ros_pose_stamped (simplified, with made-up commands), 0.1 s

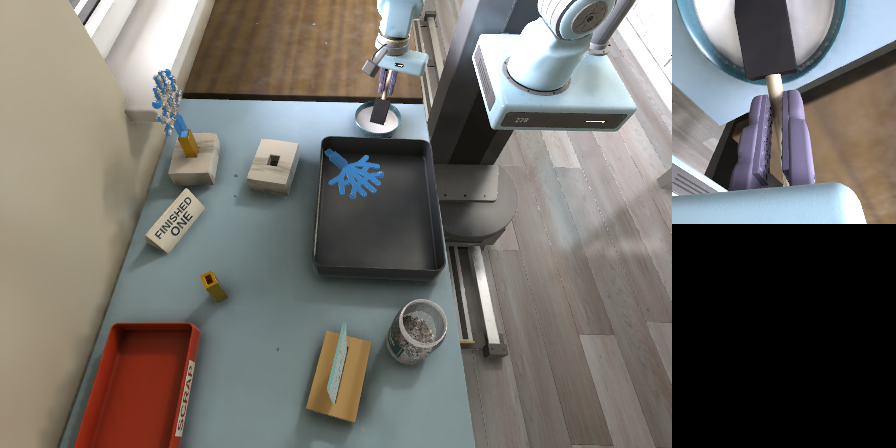R 176 -393 63, 13 -5 -99, -32 -95 0, 9. Base. Camera 865 -498 614, -51 0 -86, -2 100 1
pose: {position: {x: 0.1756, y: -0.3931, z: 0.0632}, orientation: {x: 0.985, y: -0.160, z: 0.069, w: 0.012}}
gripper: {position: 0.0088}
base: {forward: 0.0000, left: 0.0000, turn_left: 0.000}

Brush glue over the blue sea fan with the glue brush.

pose: {position: {x: 0.1750, y: -0.3935, z: 0.0618}, orientation: {x: 0.984, y: -0.161, z: 0.070, w: 0.012}}
gripper: {position: 0.0000}
